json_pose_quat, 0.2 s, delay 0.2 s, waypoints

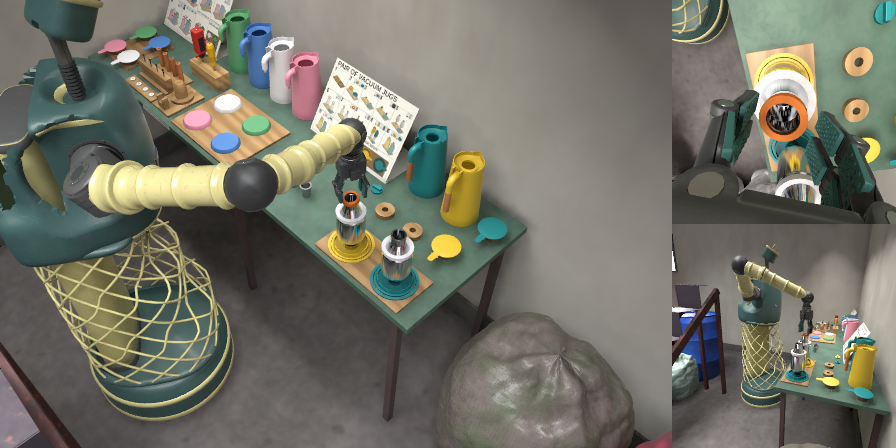R 758 -163 265, 0 0 -100, 99 11 0, 62. Base. Camera 471 -1505 1665, 12 65 -75, 98 -19 -1
{"arm": {"position": [0.758, -0.163, 0.265], "rotation": [0.001, 0.665, 0.747, 0.002], "gripper": 0.062}, "base": [0.000, 0.000, 0.000]}

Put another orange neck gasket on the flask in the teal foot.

{"arm": {"position": [0.758, -0.162, 0.264], "rotation": [-0.001, 0.666, 0.746, 0.005]}}
